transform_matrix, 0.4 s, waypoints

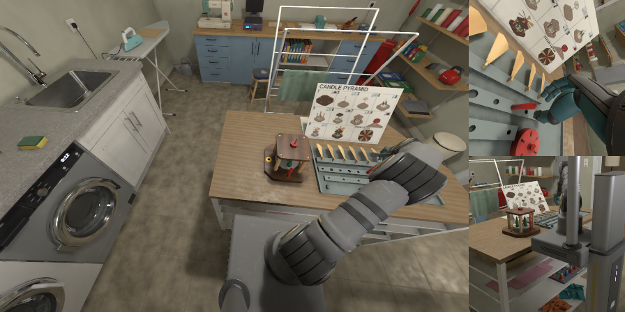R 474 -457 116, -11 -23 -97, 91 -41 0, 28, tips 12 19 105, 20 59 105, 6 60 105. Base. Camera 12 166 709, 58 7 -81, 11 -99 0
matrix: 0.393 0.914 -0.106 0.474 0.883 -0.407 -0.234 -0.457 -0.257 -0.002 -0.966 0.116; gripper: 0.028; thumb: 0.012 0.019 0.105; index: 0.020 0.059 0.105; middle: 0.006 0.060 0.105
base: 0.000 0.000 0.000

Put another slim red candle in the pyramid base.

matrix: 0.391 0.913 -0.113 0.473 0.880 -0.407 -0.243 -0.457 -0.268 -0.005 -0.963 0.069; middle: 0.006 0.059 0.105
